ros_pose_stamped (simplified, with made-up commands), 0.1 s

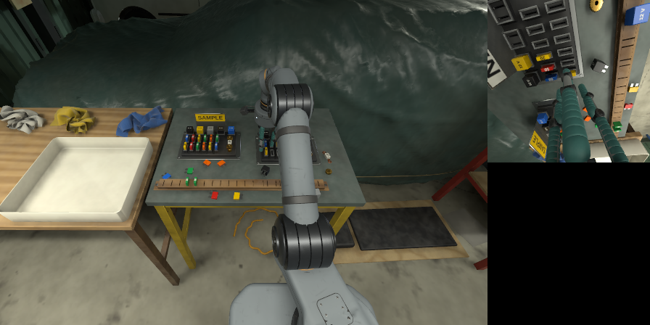R 708 84 89, 9 1 -100, -86 -51 -8, 44. Base. Head 0 49. Camera 18 169 756, 66 0 -75, 0 -100 0
pose: {position: {x: 0.7077, y: 0.0836, z: 0.0890}, orientation: {x: -0.867, y: 0.497, z: -0.035, w: 0.026}}
gripper: {position: 0.0442}
base: {forward: 0.0000, left: 0.0000, turn_left: 0.000}
head: {pan: 0.001, tilt: 0.851}

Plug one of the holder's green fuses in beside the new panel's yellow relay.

pose: {position: {x: 0.6746, y: 0.1379, z: 0.0886}, orientation: {x: -0.866, y: 0.498, z: -0.028, w: 0.017}}
base: {forward: 0.0000, left: -0.0002, turn_left: 0.000}
